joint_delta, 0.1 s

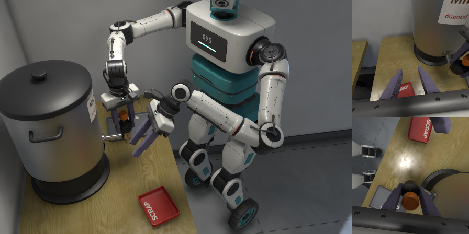R joints 88 10 -83 70 86 -96 -25, 525 -28 954, 0 0 -100, 100 -9 0, 48. L joints 61 39 -49 110 -128 84 33, 580 139 1011, 59 -24 -77, -38 -93 0, 48. Torso joints 368. Base. Camera 954 859 1837, -46 -60 -66, -79 61 -1

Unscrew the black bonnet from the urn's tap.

R505500488500508508395514 L498500499500498498500500 T501 B500500500
